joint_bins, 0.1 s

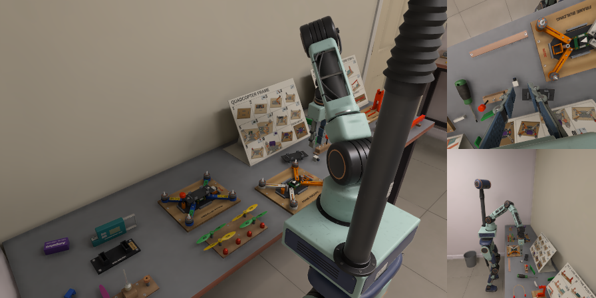R joints 25 47 -31 94 32 44 -67, 408 -405 117, 4 -5 -100, 6 100 -5, 35. Torso joints 429. Base. Camera -277 664 833, 66 -54 -53, -64 -77 -1

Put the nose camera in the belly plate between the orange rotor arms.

131 137 128 117 127 134 131 65 128 128 128 128
